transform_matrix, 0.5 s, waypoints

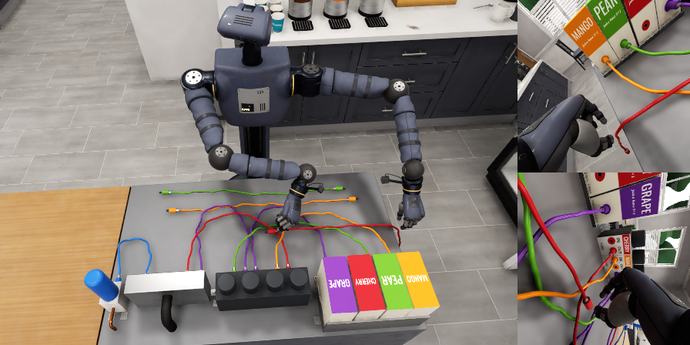R 548 70 935, 6 -64 -76, 100 9 0, 7, tips 15 32 124, 16 63 126, 6 44 75, -10 40 66, -22 39 60. L 544 546 898, 0 0 -100, -100 -1 0, 12, tips 15 -28 125, 15 -67 126, 7 -44 75, -10 -40 66, -22 -39 60. Base. Camera 1167 -15 2052, -62 2 -79, 5 100 -2
right matrix: -0.071 0.996 0.056 0.548 0.759 0.090 -0.644 0.070 -0.647 -0.003 -0.763 0.935; gripper: 0.007; thumb: 0.015 0.032 0.124; index: 0.016 0.063 0.126; middle: 0.006 0.044 0.075; ring: -0.010 0.040 0.066; little: -0.022 0.039 0.060
left matrix: 0.006 -1.000 -0.002 0.544 -1.000 -0.006 0.001 0.546 -0.001 0.002 -1.000 0.898; gripper: 0.012; thumb: 0.015 -0.028 0.125; index: 0.015 -0.067 0.126; middle: 0.007 -0.044 0.075; ring: -0.010 -0.040 0.066; little: -0.022 -0.039 0.060
base: 0.000 0.000 0.000

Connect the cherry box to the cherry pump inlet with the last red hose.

right matrix: -0.070 0.996 0.060 0.549 0.761 0.092 -0.642 0.069 -0.645 0.000 -0.764 0.935; gripper: 0.006; index: 0.015 0.062 0.125; middle: 0.006 0.044 0.074; ring: -0.010 0.041 0.066; little: -0.021 0.039 0.060
left matrix: 0.006 -1.000 -0.003 0.544 -1.000 -0.006 0.001 0.541 -0.001 0.003 -1.000 0.847; little: -0.021 -0.039 0.059
